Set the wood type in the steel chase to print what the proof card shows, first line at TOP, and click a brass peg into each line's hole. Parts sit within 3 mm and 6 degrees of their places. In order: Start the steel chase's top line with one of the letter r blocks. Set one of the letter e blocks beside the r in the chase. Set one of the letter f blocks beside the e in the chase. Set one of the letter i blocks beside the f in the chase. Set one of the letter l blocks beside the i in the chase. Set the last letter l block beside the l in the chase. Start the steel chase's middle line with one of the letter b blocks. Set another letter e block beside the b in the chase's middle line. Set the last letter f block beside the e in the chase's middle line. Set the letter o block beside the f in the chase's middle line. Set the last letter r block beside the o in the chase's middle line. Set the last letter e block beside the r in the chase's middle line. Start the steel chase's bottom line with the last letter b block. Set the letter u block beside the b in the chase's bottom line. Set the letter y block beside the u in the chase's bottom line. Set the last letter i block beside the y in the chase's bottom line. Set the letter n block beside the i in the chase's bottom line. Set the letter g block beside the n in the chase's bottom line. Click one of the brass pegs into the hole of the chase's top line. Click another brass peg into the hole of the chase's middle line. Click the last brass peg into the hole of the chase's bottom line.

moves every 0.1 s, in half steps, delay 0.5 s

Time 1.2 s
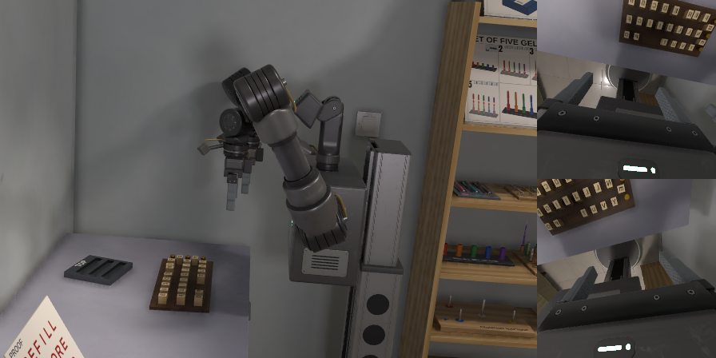C514 R494638760500600500501500600110e483570824 L487632694500600500501500600110e500550629

hold
B500500503
B500500512
B500500525
L500500497 B500500538
B500500549
R500500497 B500500558
L501500499 B500500566
B500500572
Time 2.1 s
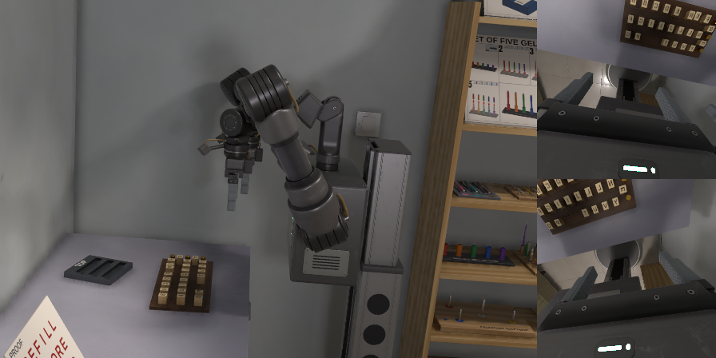C514 R492638758500600500497500600110e479570821 L488632691500600500497500600110e504550627

B500500575
B500500577
B500500577
B500500575
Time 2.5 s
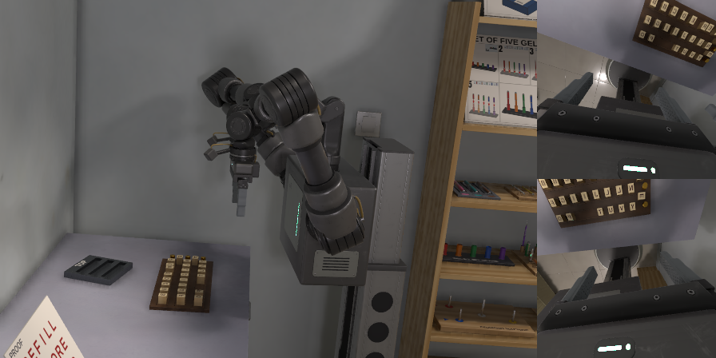C514 R487638745500600500481500598110e463570805 L493632679500600500481500598110e520550618

B500500570
B500500564
B500500555
B500500545
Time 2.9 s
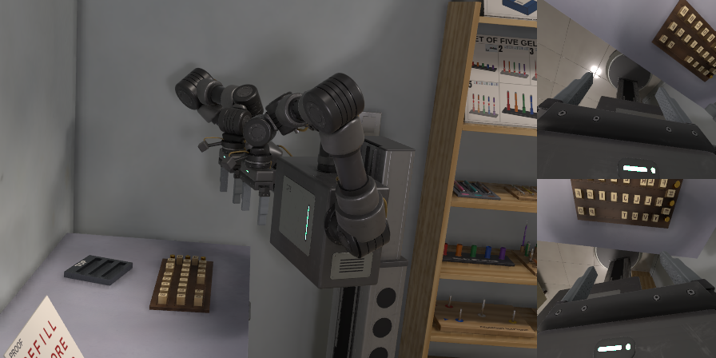C514 R483638728500600500459500591110e446570781 L504632664500600500459500591110e544550611

B500500534
B500500522
B500500509
L497500503
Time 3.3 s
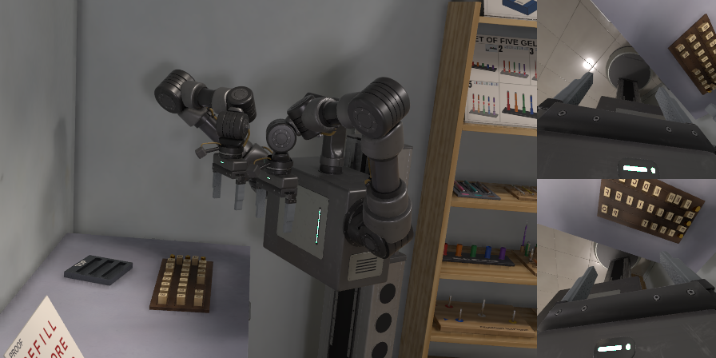C514 R483638712500600500442500581110e436570757 L516632654500600500442500581110e566550610

hold
hold
hold
hold
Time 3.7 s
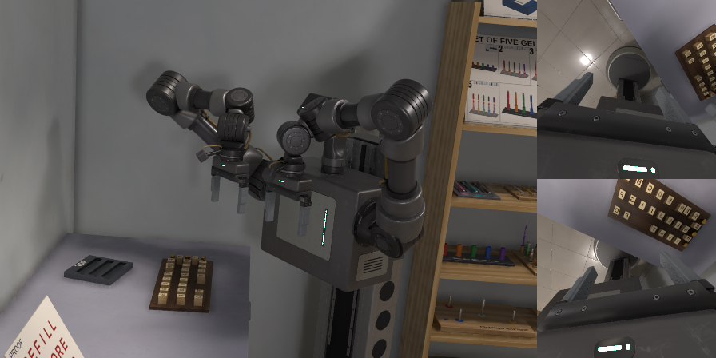C514 R484638706500600500436500577110e434570748 L521632651500600500436500577110e574550611

R500498500 L500498500
R500494500e500494500 L500494500e500494500
R500486500e500486500 L500486500e500486500
R500476500e500476500 L500476500e500476500
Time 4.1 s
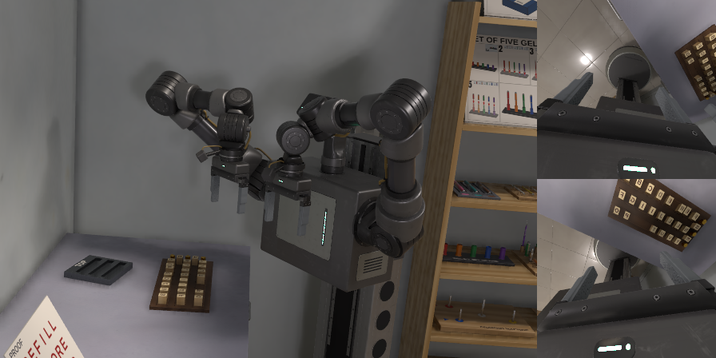C514 R483638707500600500436500577110e434570748 L521632651500600500436500577110e573550611

R500470500e500468500 L500470500e500468500
R501462501e499462499 L501462501e499462499
R501456501e500456500 L501456501e500458500
R500448500e503452503 L500448500e504454502
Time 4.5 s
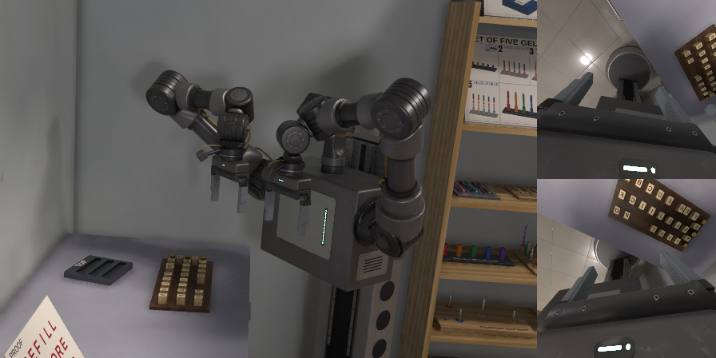C514 R483637707500600500436500577110e434569748 L521630651500600500436500577110e573548611

R500448500e503452503 L500448500e506454503
R500450500e501454501 L500450500e504456502
R500456500e500458500 L500456500e500458500
R500458500e500458500 L500458500e500458500
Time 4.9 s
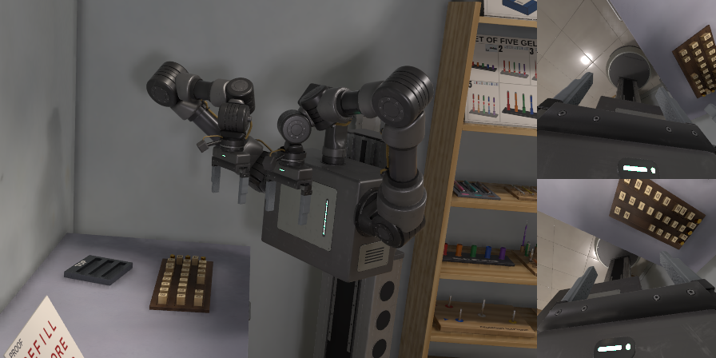C514 R483629707500600500436500577110e434561748 L521622652500600500436500577110e573541611

R500458500e500456500 L500458500e500458500
R500460500e499458499 L500460500e499458499
R500458500e499458499 L500458500e499458499
R500456500e500456500 L500456500e500456500
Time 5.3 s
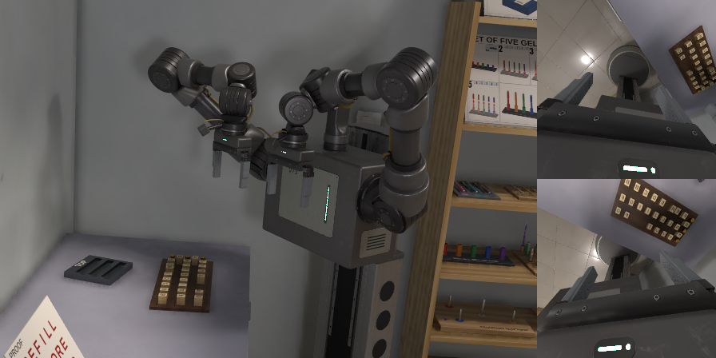C514 R483618707500600500436500577110e435551749 L521612651500600500436500577110e574531611

R500456500e500454500 L500456500e500456500
R500456500e500456500 L500456500e500456500
R500456500e500456500 L500456500e500456500
R501458499e499458499 L500458500e500456500
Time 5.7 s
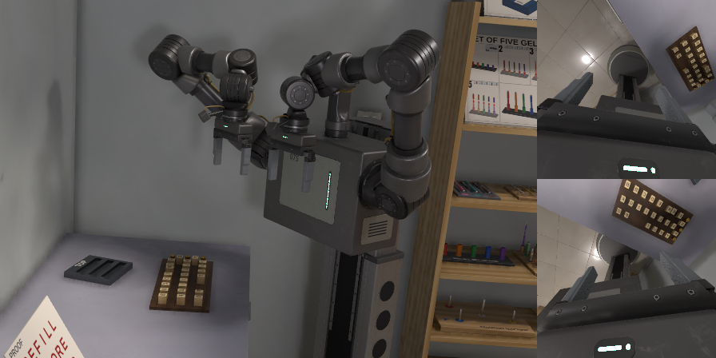C514 R483610707500600500436500577110e435543749 L521603651500600500436500577110e574522611

R500456500e500456500 L500456500e500456500
R500456500e500456500 L500456500e500456500
R500454500e500456500 L500454500e500456500
R501458501e499458499 L501458501e500458500
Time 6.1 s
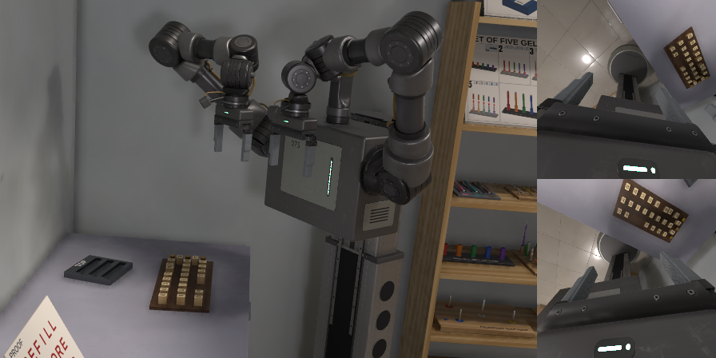C514 R483600707500600500436500577110e435533749 L521594651500600500436500577110e574513611

R501458501e500458500 L500456500e500458500
R500458500e500458500 L500458500e500458500
R500458500e500456500 L500458500e500458500
R500458500e500456500 L500458500e500456500
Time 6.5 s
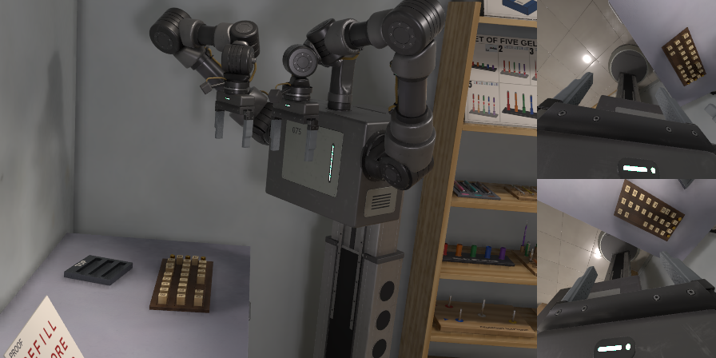C514 R483591707500600500436500577110e435524749 L521585651500600500436500577110e574504611

R500456500e500456500 L500456500e500456500
R500458500e499458499 L500458500e500458500
R500456500e500458500 L500458500e500458500
R500458500e500458500 L500458500e500458500
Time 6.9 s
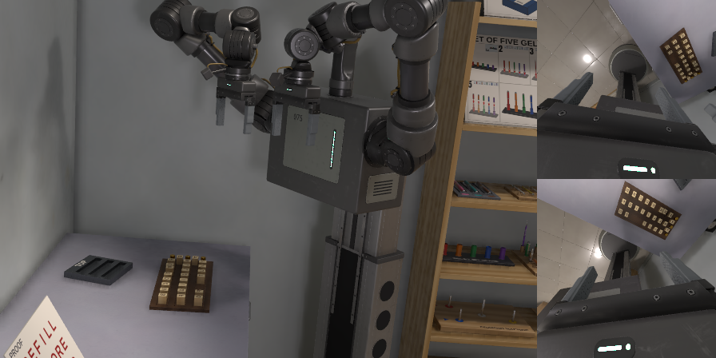C514 R483583707500600500436500577110e435515749 L521576651500600500436500577110e574495611

R500458500e500456500 L500458500e500458500
R500460500e499458499 L501460501e499458499
R500458500e500456500 L501458501e499458499
R500458500e499458499 L500458500e499458499
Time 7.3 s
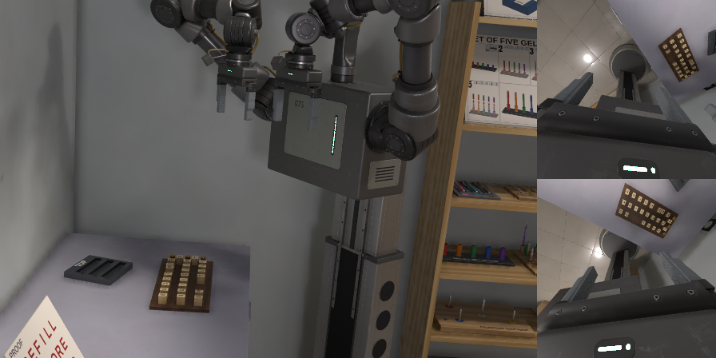C514 R483574707500600500436500577110e435506749 L521567651500600500436500577110e574486611

R500464500e497460497 L501464499e497458497
R500472500e497466494 L501472499e494464497
R500480500e499476496 L500480500e496476498
R500488500e500488500 Le500488500
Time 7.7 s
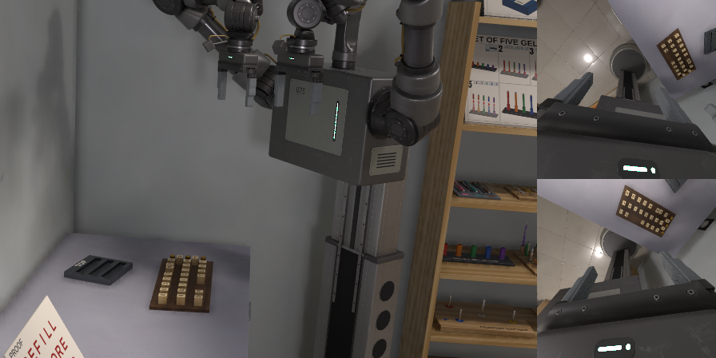C514 R483565707500600500436500577110e435497749 L521559652500600500436500577110e574477611

L500494500
hold
hold
hold
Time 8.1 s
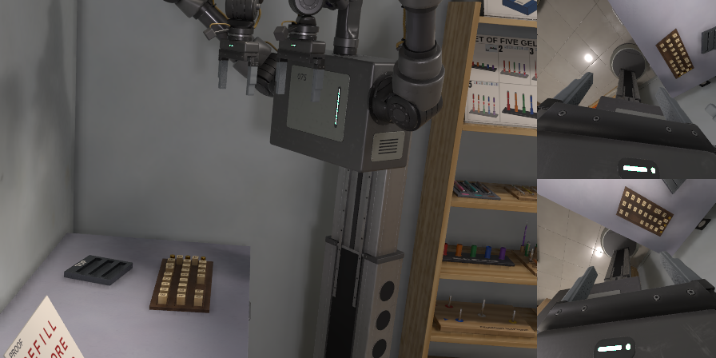C514 R483559707500600500436500577110e434490748 L521552651500600500436500577110e573470611

R495510488497510494460e493508507 L500500500
R485526473495524488460e484516515
R475546458492538483460e474530522
R465560451492550477460e461552517
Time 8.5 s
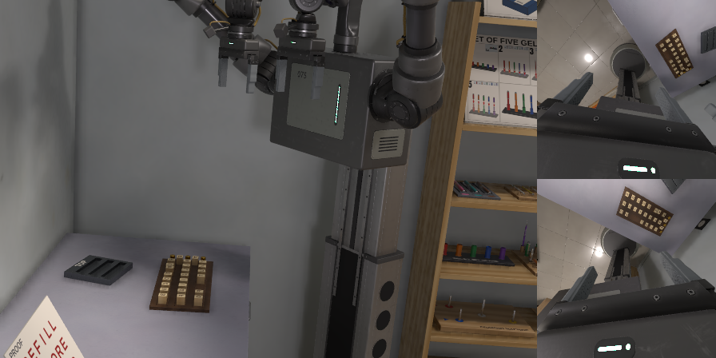C514 R483558707500600500436500577110e434490748 L521552651500600500436500577110e573470611

R457572450491558476460e449576512
R454578456492560477460e449586509
R452586463495562480472
R450592470499562482500
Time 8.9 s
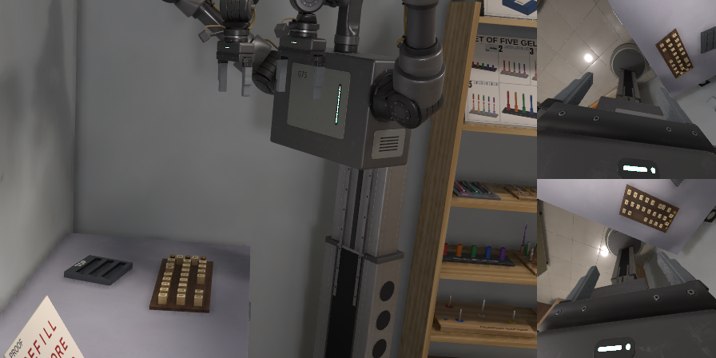C514 R481563702507600496449507586087e431493750 L521552651500600500436500577110e573470611

R448598480501564483500
R448602491503564486500
R450604502506560489500
R454600510506556492500e483572529
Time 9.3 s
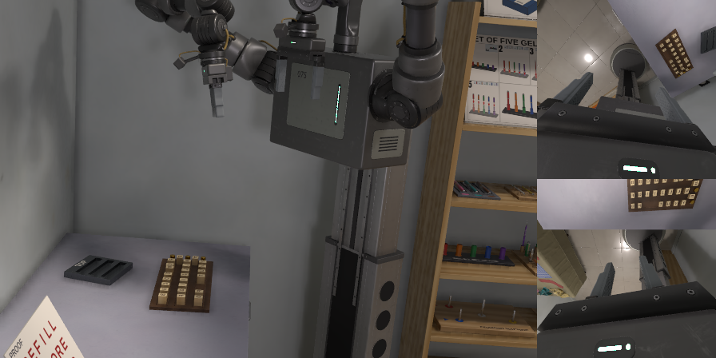C514 R471580692520597487491515598030e421510752 L520552651500600500436500577110e573470611

R460594518506552495500
R465588524507548496500
R466592534510548496500
R464600544511550498500
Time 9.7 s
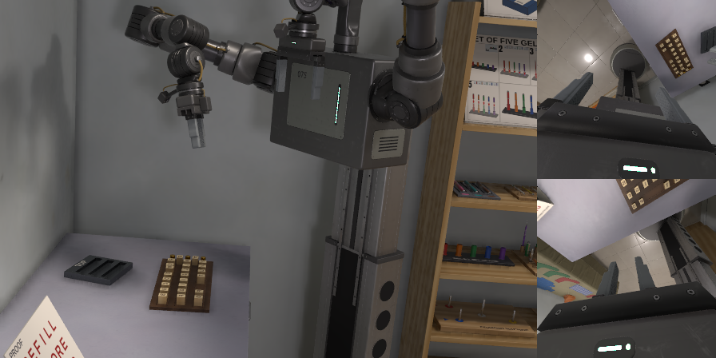C514 R461600690523595480535511593030e414529757 L521552651500600500436500577110e573470611

R468598551513548499500
R474590554514544501500e503548530
R478584559514542503500e505542531 Le500500500
R482584566514540503500
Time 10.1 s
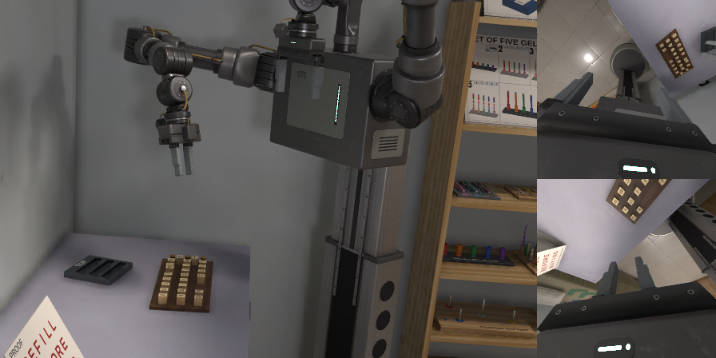C514 R453620695519596478566504575030e412543763 L521552651500600500436500577110e573470611

R485582574515538505500
R486578579515538505500
R491578587517538506500
R494576590517536509500
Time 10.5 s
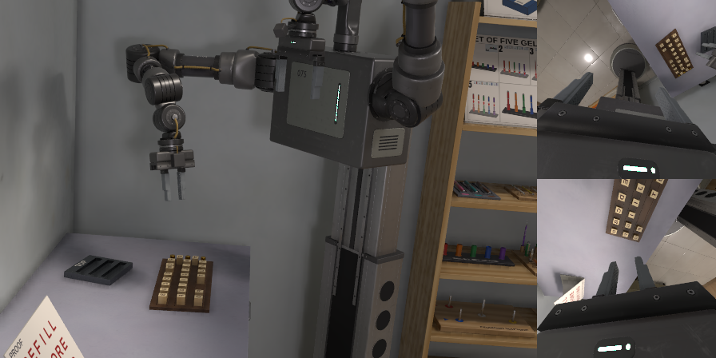C514 R447640706513598482587498549030e413554770 L520552652500600500436500577110e572469610

R497576588515532508500
R500576576514526506500
R500578547510514505500
R501580518
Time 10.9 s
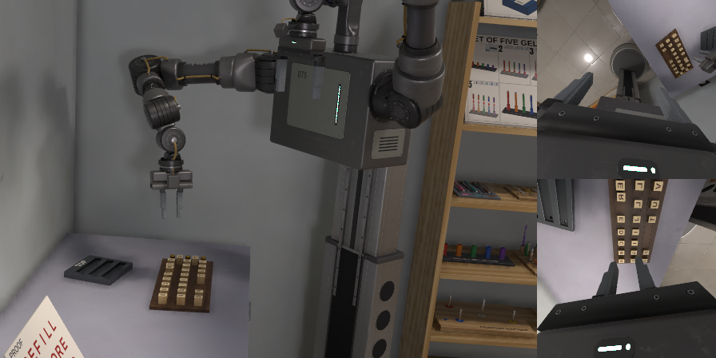C514 R444657722506599491597496523030e415564779 L521552651500600500436500577110e573470611

R500566500
R501548499499500501500
R501528499
R500514500
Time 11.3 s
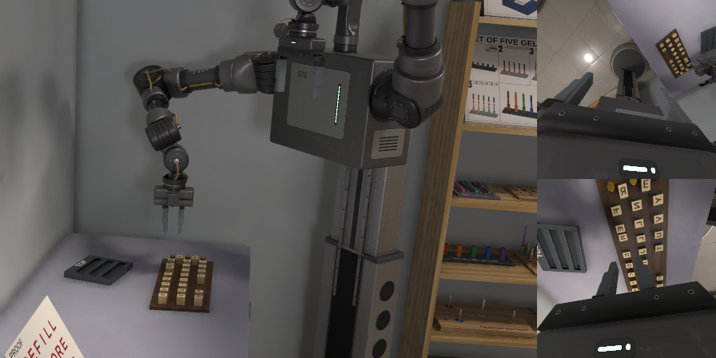C514 R444673738501600500600499505030e418573785 L521552652500600500436500577110e573470611

R500506500
R500502500
hold
hold
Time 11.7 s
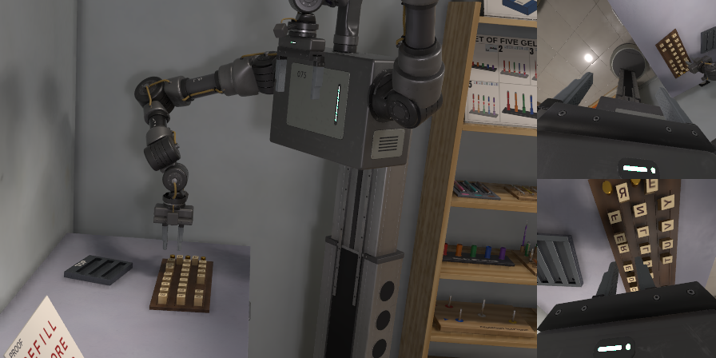C514 R444684738500600500600500504030e420579784 L520552651500600500436500577110e573470611

hold
hold
R499512501
R497526503
R496532504
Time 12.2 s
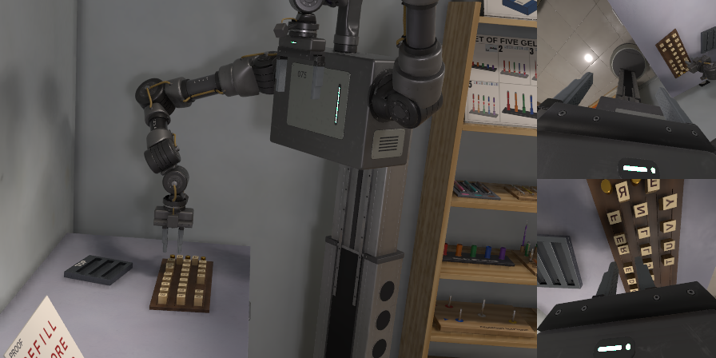C514 R444685738500600500600500504030e420580784 L521552651500600500436500577110e573470611

R496532504
R496532501
R499530501
R499526501
R499522501
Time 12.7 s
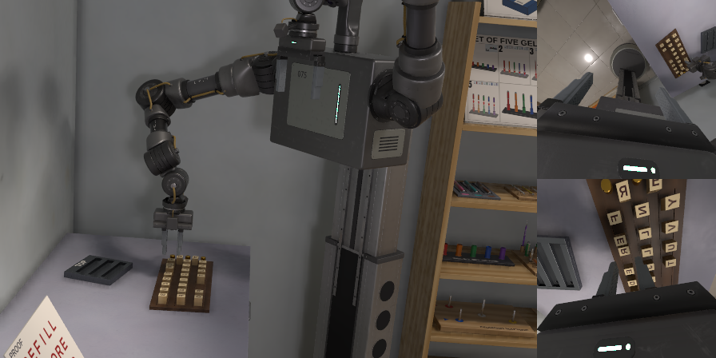C514 R443688738500600500600500504030e421582783 L521552651500600500436500577110e573470611

R500522500
R500522500
R500516500
R500508500
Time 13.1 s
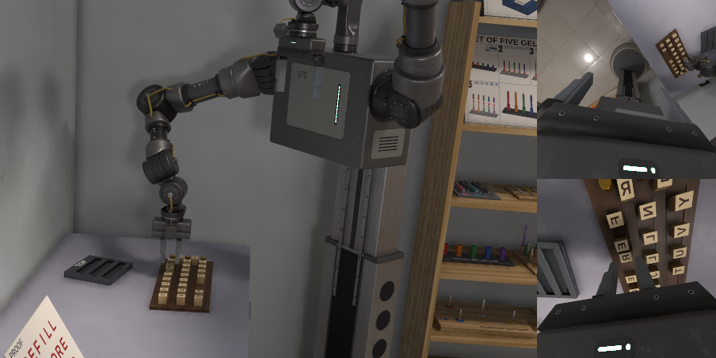C514 R443695739500600500600500504030e422586783 L521552651500600500436500577110e573470611

hold
hold
R500498500500500500470
hold
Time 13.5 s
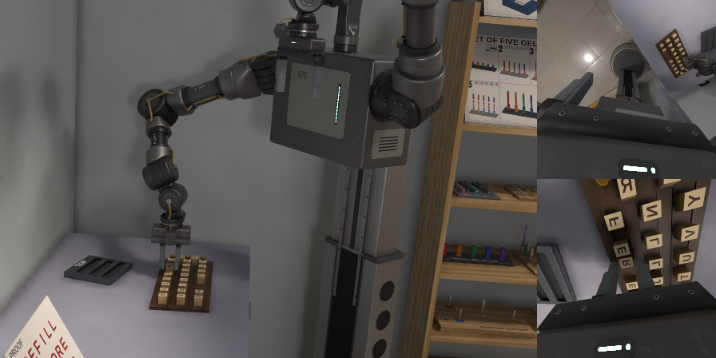C514 R443700739500600500600500504030e423588782 L521552651500600500436500577110e573470611

R500500500
hold
R500498500
R500486500
R497470500e491478503
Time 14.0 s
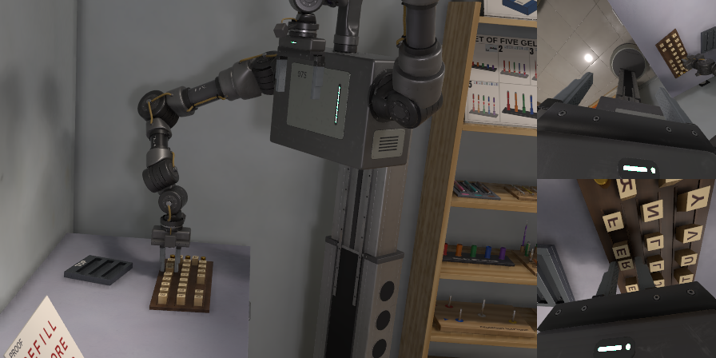C514 R443700739500600500600500504030e423588782 L521552651500600500436500577110e573470611

R489452502
R477440505
R447452511501504501500
R420474514500508503500
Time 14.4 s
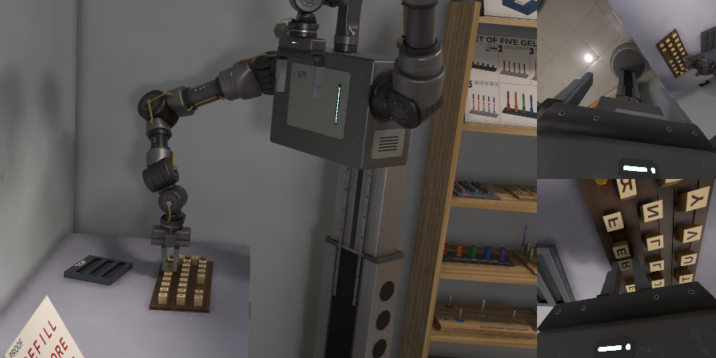C514 R443700739500600500600500504021e423588782 L521552651500600500436500577110e573470611

R402490518500512506500
R399496518501514507500
R399500518501516510500
R399500518501516510500
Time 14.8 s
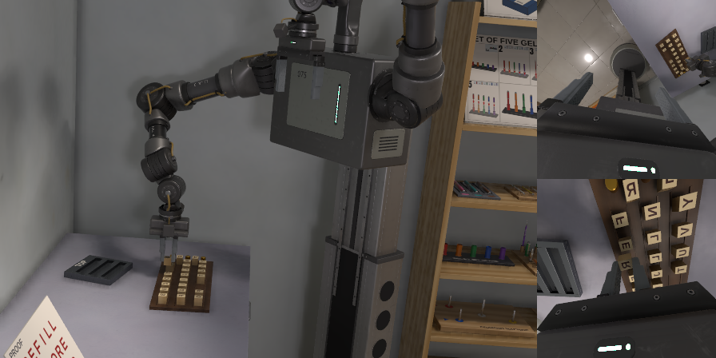C514 R439689739500600500600500504021e421580785 L521552651500600500436500577110e573469611

R402498518501514510500
R400498516501516510500
R403504516501516510500
R407508518501516510500
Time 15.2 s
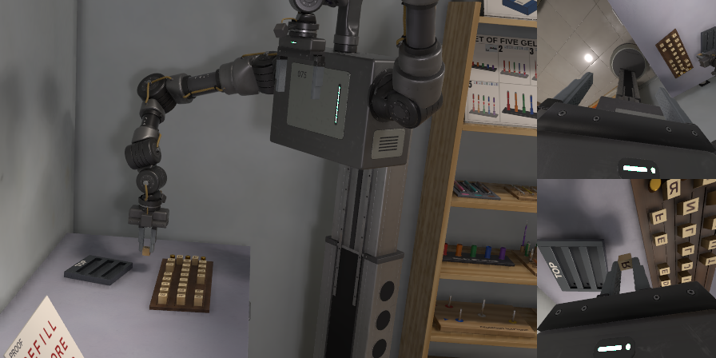C514 R419687743496600500600504495021e420576789 L521552652500600500436500577110e573470611

R433516513501512507500e494508473
R460522507501508504500
R483520502501504504500
R494512503
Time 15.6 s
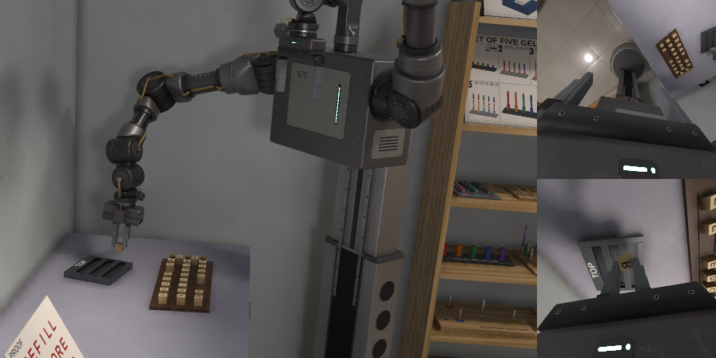C514 R398687746489599502598511484021e420575787 L521552651500600500436500577110e573469611

R501506501
hold
hold
hold
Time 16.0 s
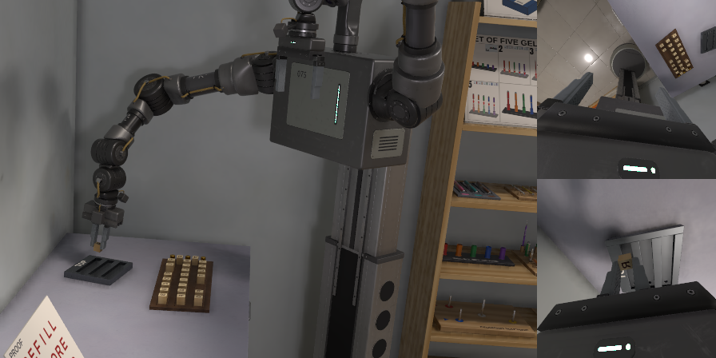C514 R386691749486599504596515476021e419578782 L520552651500600500436500577110e573469611

hold
hold
hold
hold
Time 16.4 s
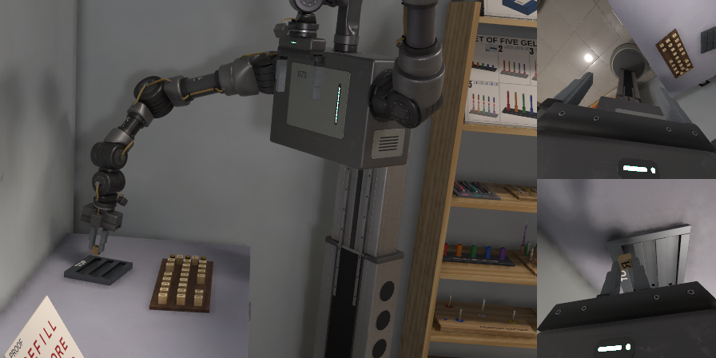C514 R386692749485599504596516476021e419578782 L521552651500600500436500577110e573469611

hold
R501514501
R501528504
R501528504
R501518504
R504508502
R508504500499500499500
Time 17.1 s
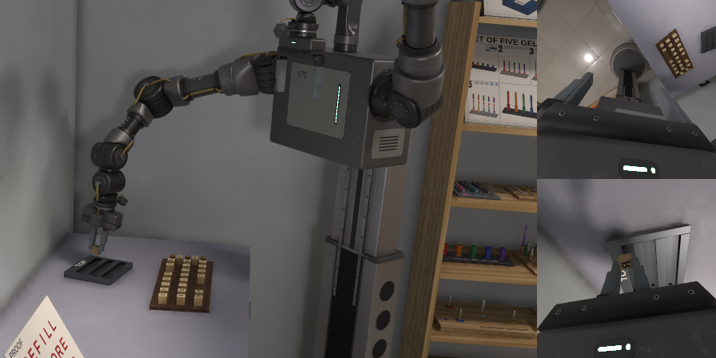C514 R386693749485599504596516476021e419579782 L521552651500600500436500577110e573469611

R507504502497500491500
R501508504496500484500
R500512508497498479500
R500512508495500480500
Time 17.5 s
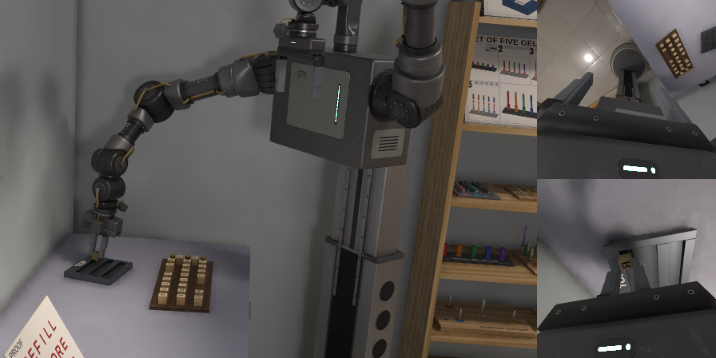C514 R386698750485599504596516476021e420582780 L520552651500600500436500577110e573469611

R500506506496500487500
R499500501499500496515
R499500501500500500509
hold
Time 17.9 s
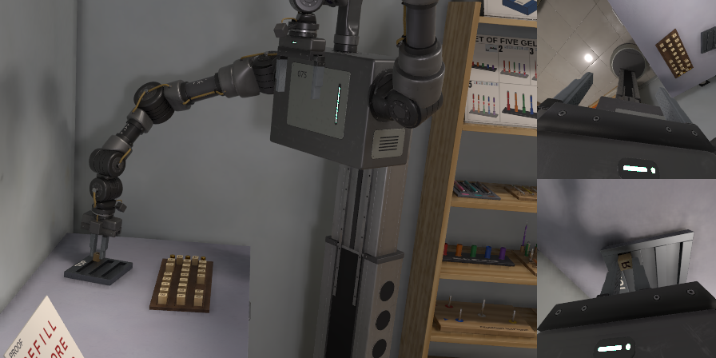C514 R386699751494600501597506476021e420583778 L521552651500600500436500577110e573469611

hold
R499496499
R499484499
R504470499
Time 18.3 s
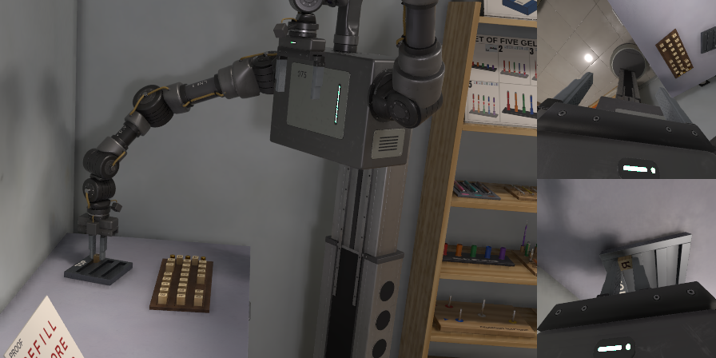C514 R386700751500600500597500476029e420584776 L521552651500600500436500577110e573469611

R520454498
R540448496
R561458492500496500500
R580478489500492500500
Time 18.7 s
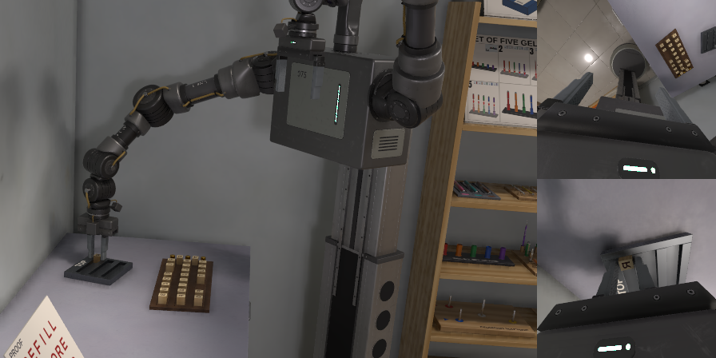C514 R386699751500600500597500476030e420583777 L520552651500600500436500577110e573469611

R590492488501490499500
R591500489501486499500
R591502489499484499500
R591500489499484499500
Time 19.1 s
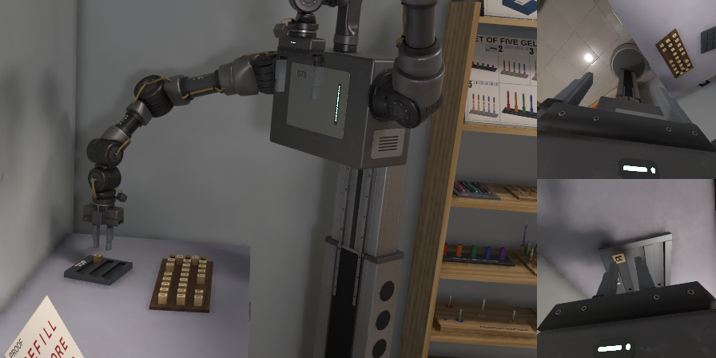C514 R393690750499600500597500477030e420576785 L521552651500600500436500577110e573469611

R591500489500484500500
R592500488500484500500
R590502488500484497500e499512490
R588508489500484497500
